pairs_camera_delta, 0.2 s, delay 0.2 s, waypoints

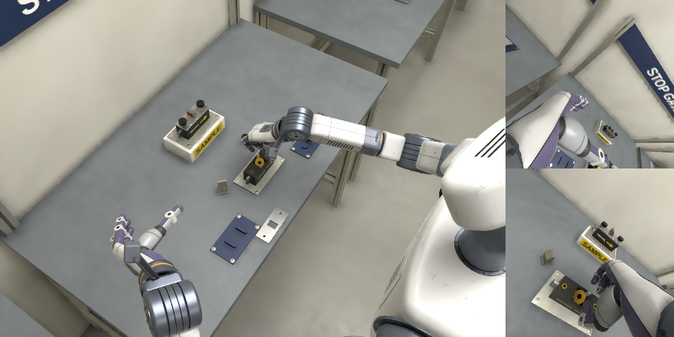R 21 -39 1367, -1 58 82, -84 -45 31, 21, tips 16 22 107, 17 72 108, 6 43 74, -10 40 66, -21 39 60. L -188 87 837, 15 -64 75, 92 -20 -35, 96, tips 15 12 123, 21 -106 124, 4 -106 125, -13 -107 122, -28 -104 102. Camera 1175, 0 -58 -82

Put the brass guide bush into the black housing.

R: position x=-1 y=+7 z=+8 rotation rx=+0.0 ry=-11.4 rz=-16.4 grip=-1 thumb thumb_x=+0 thumb_y=+0 thumb_z=+0 index index_x=+0 index_y=+0 index_z=+0 middle middle_x=+0 middle_y=+0 middle_z=-1 ring ring_x=+0 ring_y=+0 ring_z=-1 little little_x=+0 little_y=+0 little_z=+0 | L: position x=+0 y=+0 z=+0
